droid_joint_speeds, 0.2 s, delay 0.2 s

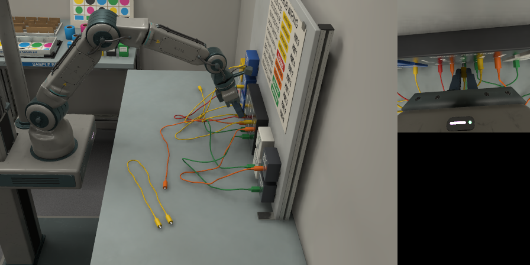R joints 13 31 18 85 -14 39 8, 719 -1 139, 46 1 -89, 2 -100 0, 13. Torso joints 444. Base. Camera 495 -1257 968, 5 81 -59, 100 -3 4

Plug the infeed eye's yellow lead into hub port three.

[-0.02, 0.07, -0.01, -0.11, -0.01, 0.04, 0.00, 1.00, 0.000, 0.000, 0.000, 0.00]
